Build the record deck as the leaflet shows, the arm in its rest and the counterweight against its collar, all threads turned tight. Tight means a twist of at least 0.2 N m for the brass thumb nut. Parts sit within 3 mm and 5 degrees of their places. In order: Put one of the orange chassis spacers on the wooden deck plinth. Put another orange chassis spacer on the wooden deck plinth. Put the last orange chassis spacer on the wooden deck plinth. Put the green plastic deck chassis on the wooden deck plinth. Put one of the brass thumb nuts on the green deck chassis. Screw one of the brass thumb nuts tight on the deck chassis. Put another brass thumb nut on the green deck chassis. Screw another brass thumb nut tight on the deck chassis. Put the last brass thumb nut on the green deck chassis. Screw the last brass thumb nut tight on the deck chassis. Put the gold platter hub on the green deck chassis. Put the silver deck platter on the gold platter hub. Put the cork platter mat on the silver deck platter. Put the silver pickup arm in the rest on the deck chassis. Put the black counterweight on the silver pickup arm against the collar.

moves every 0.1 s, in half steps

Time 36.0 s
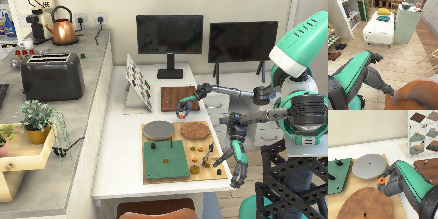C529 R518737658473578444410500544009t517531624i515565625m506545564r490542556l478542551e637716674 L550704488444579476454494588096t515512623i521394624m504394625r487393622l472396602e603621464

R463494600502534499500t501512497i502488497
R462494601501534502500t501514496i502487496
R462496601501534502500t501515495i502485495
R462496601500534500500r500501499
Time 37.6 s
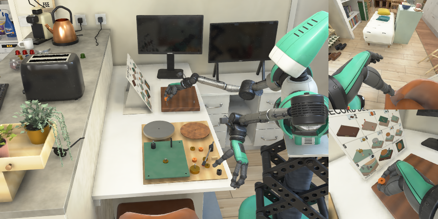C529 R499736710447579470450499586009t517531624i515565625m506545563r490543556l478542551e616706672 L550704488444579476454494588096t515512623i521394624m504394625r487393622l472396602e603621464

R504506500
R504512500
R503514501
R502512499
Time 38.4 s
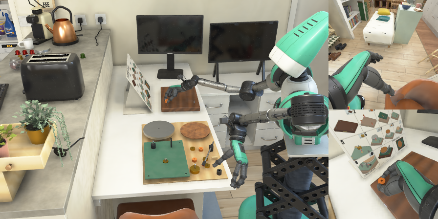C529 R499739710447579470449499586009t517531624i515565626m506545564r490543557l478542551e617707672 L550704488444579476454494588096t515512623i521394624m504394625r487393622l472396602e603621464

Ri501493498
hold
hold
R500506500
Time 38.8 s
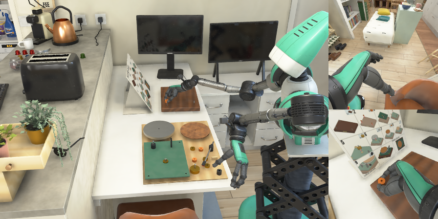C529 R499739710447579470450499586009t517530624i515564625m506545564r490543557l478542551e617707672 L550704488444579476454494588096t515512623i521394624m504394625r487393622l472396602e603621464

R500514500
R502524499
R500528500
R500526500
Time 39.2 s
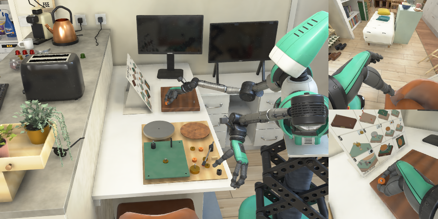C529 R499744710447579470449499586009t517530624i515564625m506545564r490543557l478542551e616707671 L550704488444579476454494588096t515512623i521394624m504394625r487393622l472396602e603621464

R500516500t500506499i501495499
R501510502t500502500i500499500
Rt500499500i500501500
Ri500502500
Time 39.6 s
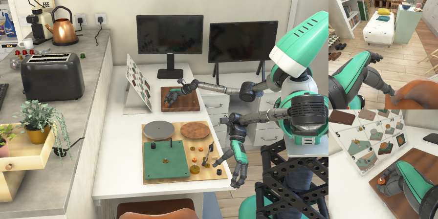C529 R499746710446579470449499586011t517529625i515565625m506545564r490543557l478542551e616708670 L550704488444579476454494588096t515512623i521394624m504394625r487393622l472396602e603621464

Rt500499500i500502500
Rt500498500i500503500
Rt499494500i499507500m500499502r500499501l500499501
Rt498488500i499512500m500499505r500498503l500498504
Rt498487500i500512500m500499507r500499503l500499503
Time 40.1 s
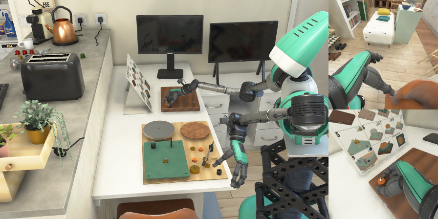C529 R499746710447579470450499586019t517524624i515571625m506544566r490542558l478541552e616708670 L550704488444579476454494588096t515512623i521394624m504394625r487393622l472396602e603621464

Rt497488499i500510500m500499507r500498506l501499505
Rt497492499i500503500m500500505r500499505l501499504
Rt497494499i500498500m500500503r500499505l501499504
Rt497497500i500496500m500500502r500500502
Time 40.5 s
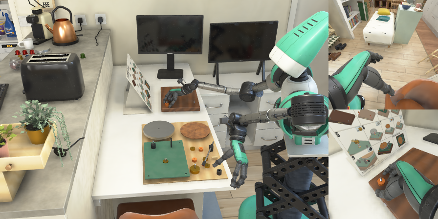C529 R499746710447579470450499586032t516514624i515579625m506543573r490540564l479539558e616708670 L550704488444579476454494588096t515512623i521394624m504394625r487393622l472396602e603621464

Rt498500500i500498500r500500502l500500502
Rt500510500i501493499m500500499r499500500l500501500
Rt500517498i501487498m500500497r500500497l500500498
Rt501521497i502485497r500500497l501500497
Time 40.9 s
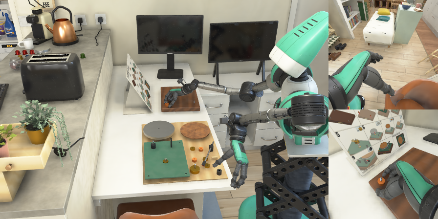C529 R499746710447579470450499586022t516520624i516571624m506543573r490540564l478539559e616708670 L550704488444579476454494588096t515512623i521394624m504394625r487393622l472396602e603621464

Rt499497501i500504501m500500502r500500502l500500501
Ri499510502m500500502r500500502l500500502
Rt499486502i499512502m500500502r500500502l500500502
Rt498490501i499504500m500500501r500500501
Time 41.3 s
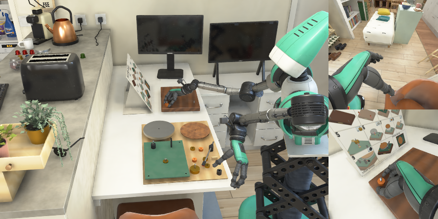C529 R499746710447579470450499586024t516520624i515575625m506543573r490540565l478539559e616708670 L550704488444579476454494588096t515512623i521394624m504394625r487393622l472396602e603621464

Rt498493501
hold
hold
R503492501t497497500
R506478499t497498499
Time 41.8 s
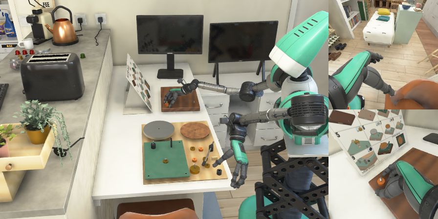C529 R500746710447579470449499586031t515514625i515576625m506543574r490540566l479539559e616708670 L550704488444579476454494588096t515512623i521394624m504394625r487393622l472396602e603621464

R509454495t499501499
R512438485t501504499i500498500
R515430463t501506500i500497500e523504514
R515434437499498498500t501505500
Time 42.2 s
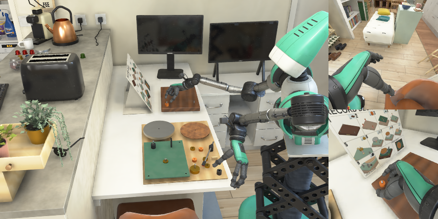C529 R502734706446579470450499586027t514517624i515575625m506543574r490540566l479539559e620709673 L550704488444579476454494588096t515512623i521394624m504394625r487393622l472396602e603621464

R519444417t501504500i501496500
R524454405t500501500i500499500
R528464401t500503500i500497500
R530472399499498498500t500501500i499501500
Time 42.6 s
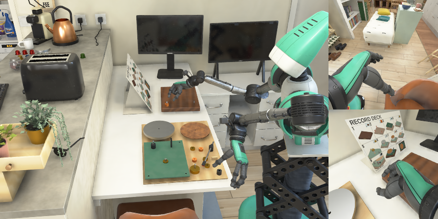C529 R506724687447579470449499586023t515520624i515572625m506543574r490540566l479539559e625713671 L550704488444579476454494588096t515512623i521394624m504394625r487393622l472396602e603621464

R533480397i500501500
R537484397t500499500
R540488398501498497500e517520485
R542492401
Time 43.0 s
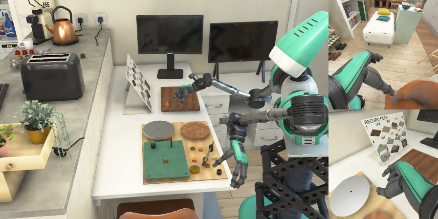C529 R514720666448580470449499586023t515520624i515573625m507543574r490540566l479539559e629718667 L550704488444579476454494588096t515512623i521394624m504394625r487393622l472396602e603621464

R545496402
R547498401499496498500
R549500401
R553504404
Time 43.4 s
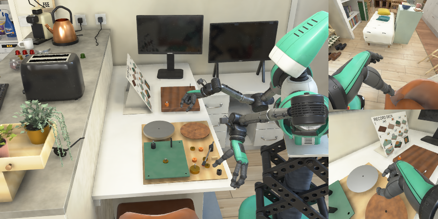C529 R524720645449580470448499585023t515520624i515573625m507543574r490540566l479539559e633723662 L550704488444579476454494588096t515512623i521394624m504394625r487393622l472396602e603621464

R554508405e515520474
R555512407501498497500e515518474
R558516408e517518471
R559518409e519520467
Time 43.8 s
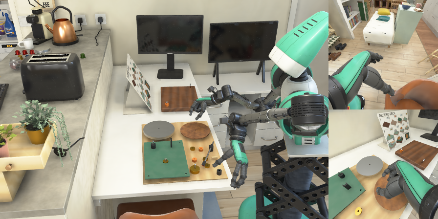C529 R535722625450581470447499585023t515520624i515573625m507543574r490540566l479539559e636727656 L550704488444579476454494588096t515512623i521394624m504394625r487393622l472396602e603621464

R561526413499498498500e522520467
R561530416e526518470
R559538421e532514471
R559546428501500497500e536512475
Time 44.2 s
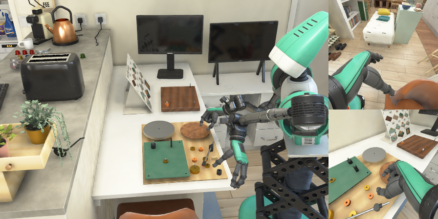C529 R548728607450581469447499585023t515520624i515573625m507543574r490540566l479539559e642731650 L550704488444579476454494588096t515512623i521394624m504394625r487393622l472396602e603622464

R553552441e536510482
R543552455499498498500
R527542472499498498500
R517526485
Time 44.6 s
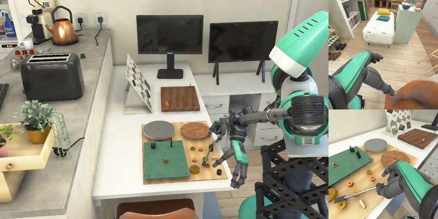C529 R557739597451582469446500584023t515520624i515573625m507543574r490540566l479539559e649733647 L550704488444579476454494588096t515512623i521394624m504394625r487393622l472396602e603622464

R506512494
R502504499
R500500500
hold
R500502500
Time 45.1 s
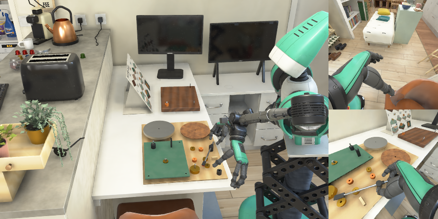C529 R558740596451582469446500584023t515520624i515573625m507543574r490540566l479539559e650733647 L550704488444579476454494588096t515512623i521394624m504394625r487393622l472396602e603621464

R496512500
R491524501
R488536500
R489540497
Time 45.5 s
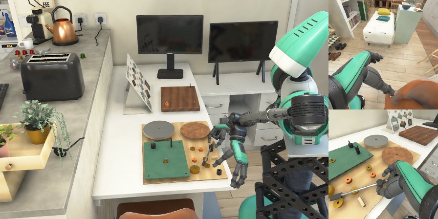C529 R556746596452582469446500584023t515520624i515573625m507543574r490540566l479539559e651733647 L550704488444579476454494588096t515512623i521394624m504394625r487393622l472396602e603622464

R492534498
R493524497e498498504
hold
hold
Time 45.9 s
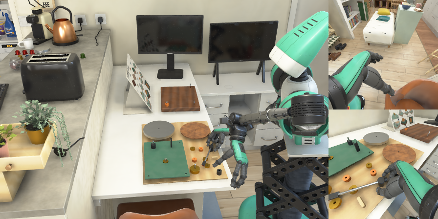C529 R555751596452582469446500584023t515520624i515573625m507543574r490540566l479539559e651733647 L550704488444579476454494588096t515512623i521394624m504394625r487393622l472396602e603621464

hold
Rt501506500i500495500
Rt500511500i500490500
Rt500512500i500489500
Rt500502500i500498500
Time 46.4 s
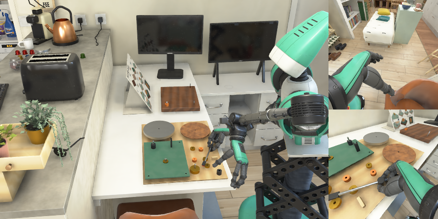C529 R555751596452582469446500584010t515529625i515565626m507543574r490540566l479539559e651733647 L550704488444579476454494588096t515512623i521394624m504394625r487393622l472396602e603621464

Rt501507498i501494498m500500498r500500499l500500499
Rt501513496i502487496m500500497r500500497l501500497
R500500500t502518494i503483494
Rt501516495i502484495m500500497r500500497
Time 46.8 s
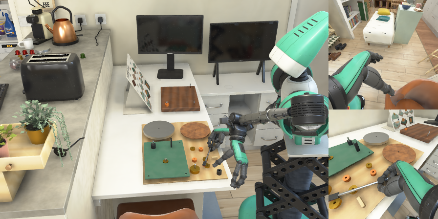C529 R555751596452582469446500584008t515531624i516564625m507543572r490540563l479539557e651733647 L550704488444579476454494588096t515512623i521394624m504394625r487393622l472396602e603621464

R500496500t501517495i502484495m500500497r500500497l501500498
R500488500m500500497l500500498
R500476500t502516495m500500497r500500497l500500498
R500466500m500500497r500500497l500500498
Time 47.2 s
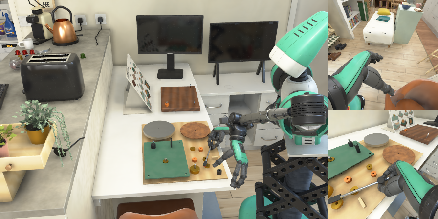C529 R555747596451582469446500584008t514531624i515564625m507543568r490540560l479539554e650733647 L550704488444579476454494588096t515512623i521394624m504394625r487393622l472396602e603621464

R502462499
R502462499m500500497r500501497l500501498
R501472502
hold
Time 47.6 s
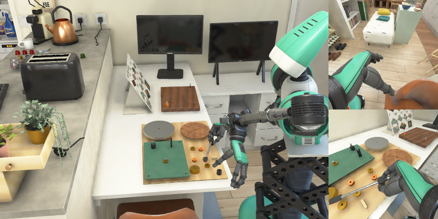C529 R555741596452582469446500584008t515531624i515564625m507543565r490541557l479540552e649733645 L550704488444579476454494588096t515512623i521394624m504394625r487393622l472396602e603621464

Rm500501498r499501499l500501499
hold
hold
R499502503498492501500m500501499r500502499l500501499
R500504507497484502500
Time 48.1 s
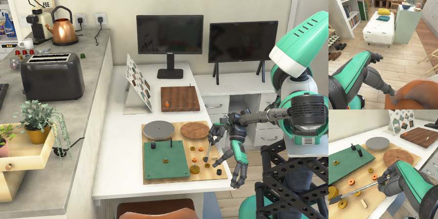C529 R555741596452581467443500582009t515531624i515564625m507545563r490542556l478542551e649733646 L550704488444579476454494588096t515512623i521394624m504394625r487393622l472396602e603621464

R501508513495474503500e517482558
R502512518496468505500e520474575
R501512521494464506500
R502514518493464504500
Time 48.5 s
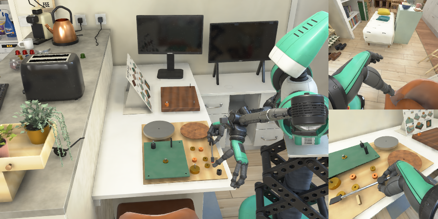C529 R555744599459579453426501567009t515531624i515564625m507545562r490543556l478542551e653728660 L550704488444579476454494588096t515512623i521394624m504394625r487393622l472396602e603622464

R501514513495472503500
R501516509497480502500
R501522506
R499524503
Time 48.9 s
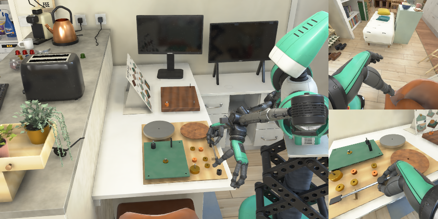C529 R556748601465577447418502557009t515531624i515564625m507545562r490543556l478542551e656723668 L550704488444579476454494588096t515512623i521394624m504394625r487393622l472396602e603622464

R500520500
R502514499t502512496i502488496
R500508500t501504499i501496499
Rt500499500i500501500
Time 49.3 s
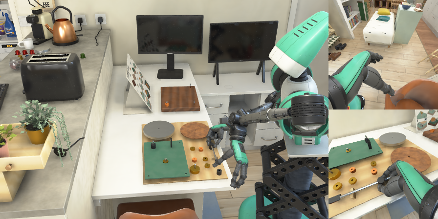C529 R556751601465577447418502557010t515530624i515564625m507545562r490543556l478542551e657723668 L550704488444579476454494588096t515512623i521394624m504394625r487393622l472396602e603622464

Rt500499500i500501500
Rt500498500i500502500
Rt500498500i500502500
Rt500494500i500506500m500499502r500499501l500499501
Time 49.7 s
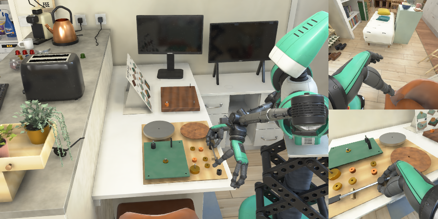C529 R556751601465577447418502557014t514528624i515567625m507545562r490543556l478542551e657723668 L550704488444579476454494588096t515512623i521394624m504394625r487393622l472396602e603622464

Rt501492500i500507500m500499506r500499502
Rr500498506l501498505
Rm499500506r500499504l501499504
Rm499500506r500498504l501499506
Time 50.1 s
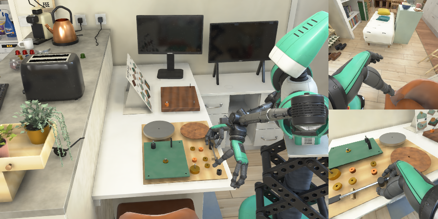C529 R556751601465577447418502557023t515520624i515573625m506544569r490541561l478540555e657723668 L550704488444579476454494588096t515512623i521394624m504394625r487393622l472396602e603622464

Rr500499505
Rm500500502l500499504
Rm500500502l500500502
Rr500500502
R501498502
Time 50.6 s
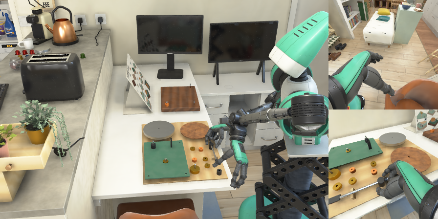C529 R556751601465577447418502557024t515520624i515574625m506544573r490540565l478539559e657723668 L550704488444579476454494588096t515512623i521394624m504394625r487393622l472396602e603622464

R502490503
R502482503
R498468504
R488456503502504499500i500501500e472500501
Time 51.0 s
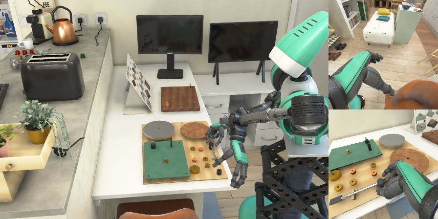C529 R556747601465577447418502557024t515520624i515574625m506544574r490540566l478539559e657723669 L550704488444579476454494588096t515512623i521394624m504394625r487393622l472396602e603622464

R465454496504510495500t500504500i500496500r500500499
R443460484507516493500t500500501i500499500r500501500
R433472475511520491500t500505500i500495500r500500499
R437482471513524490500t500498500i500501500r500500501
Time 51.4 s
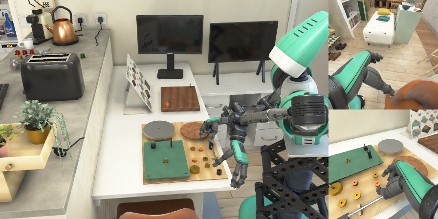C529 R545739599463581455425502566021t515521624i515572625m506544574r490540566l478539559e642727659 L550704488444579476454494588096t515512623i521394624m504394625r487393622l472396602e603622464

R458496474514526489500t500499500
R481506481514526489500
R506516491511524491500
R524520497509522492500
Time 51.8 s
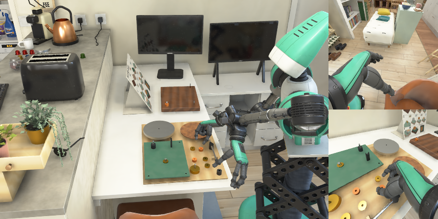C529 R540740596463588470439501579023t515521624i516573625m506544574r490540567l478539559e631729646 L550704488444579476454494588096t515512623i521394624m504394625r487393622l472396602e603622464

R527518502507516493500e503502489
R520512502504508495500r500500499
hold
hold
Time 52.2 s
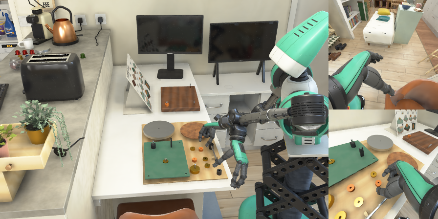C529 R544743596463590476445500583023t515520624i516573625m506544574r490540566l478539559e632730644 L550704488444579476454494588096t515512623i521394624m504394625r487393622l472396602e603621464

hold
R496510500
R492522503
R489534502
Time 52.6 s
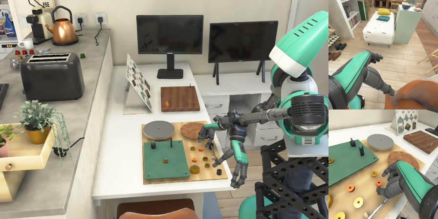C529 R544745597464590476445500583023t515520624i516573625m506544574r490540566l478539559e632730644 L550704488444579476454494588096t515512623i521394624m504394625r487393622l472396602e603621464

R488538500
R492532498
R494522499
R499510498
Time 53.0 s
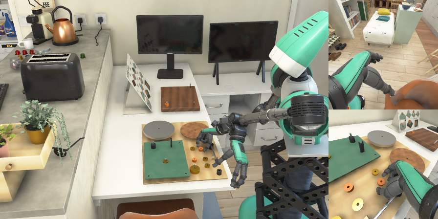C529 R542752597464590476445500583023t515520624i516573625m506544574r490540566l478539559e633730644 L550704488444579476454494588096t515512623i521394624m504394625r487393622l472396602e603621464

R500504500
hold
Rt500503500i500498500
Rt500509500i500493500
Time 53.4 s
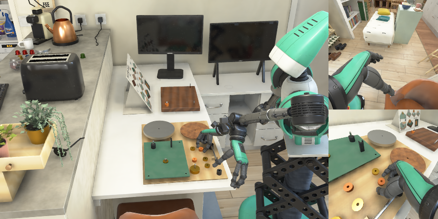C529 R542753597464590476445500583021t515522624i516572625m506544574r490540566l478539559e633731644 L550704488444579476454494588096t515512623i521394624m504394625r487393622l472396602e603621464

Rt500512500i500489500
Rt500510500i500489500
Rt500504499i500496499
Rt501509497i501491497m500500497r500501498l501500498
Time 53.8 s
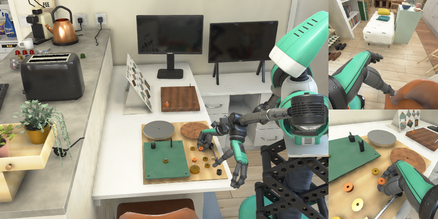C529 R542753597464590476445500583010t515530625i515565626m506544574r490540566l478539559e633731644 L550704488444579476454494588096t515512623i521394624m504394625r487393622l472396602e603621464

Rt501516495i502486495r500500497
Rt501516495i502486495m500500497l501500497
R500498500t501516495i502485495m500500497r500500497
R500492500t501516495m500500497r500500497l500500498
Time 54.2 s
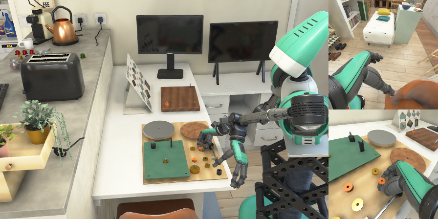C529 R542752597464590476445500583008t515531624i515564625m506544570r490540562l479540556e633731644 L550704488444579476454494588096t515512623i521394624m504394625r487393622l472396602e603621464

R500486500m500500497r500500497l500500498
R500478500m500500497r500500497l500500498
R501472502e488496503
R500470500m500500497r500501497l500501498
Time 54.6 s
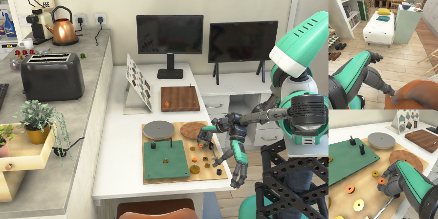C529 R541747597463590476445500583008t515531624i515564625m506544567r490540559l479540554e632730644 L550704488444579476454494588096t515512623i521394624m504394625r487393622l472396602e603621464

R502476499
R502486499m500500497l500501498
hold
Rm500501498r499501499l500501499
hold
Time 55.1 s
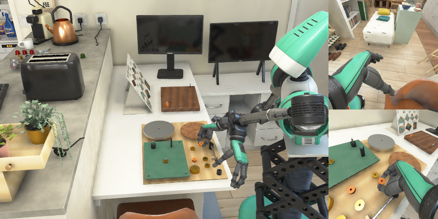C529 R542745597464590476445500583008t515531624i515564625m506545563r490541557l478541552e631730644 L550704488444579476454494588096t515512623i521394624m504394625r487393622l472396602e603621464

R499498503
R499496510r500502499l500500499
R500494523500498500500
R501492547500494500500
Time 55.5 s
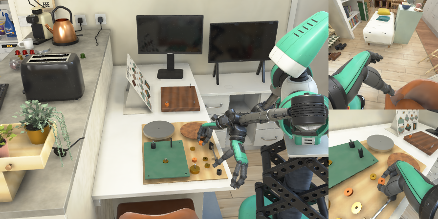C529 R542744600464590475444500583009t515531624i515564625m506545563r490543556l478542551e631730645 L550704488444579476454494588096t515512623i521394624m504394625r487393622l472396602e603622464

R501488570500490500500
R499484590500488500500e531480577
R499484602500488500500e535472584
R500484606501488502500e542466582
